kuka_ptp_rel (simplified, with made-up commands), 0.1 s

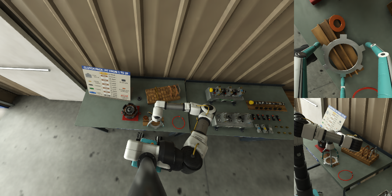R joints 70 30 -102 118 -116 80 -39, 300 -27 15, 0 0 -100, 66 -75 0, 172, tips 0 -93 199, 80 46 200, -80 46 200. Torso joints 469. Base. Camera 38 6 1122, 42 9 -91, 20 -98 0

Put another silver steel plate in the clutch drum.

GRIP(159.6)
SET_thumb({thumb_x 0.0, thumb_y 6.0, thumb_z 0.0})
SET_index({index_x -5.0, index_y -3.0, index_z 0.0})
SET_middle({middle_x 5.0, middle_y -3.0, middle_z 0.0})
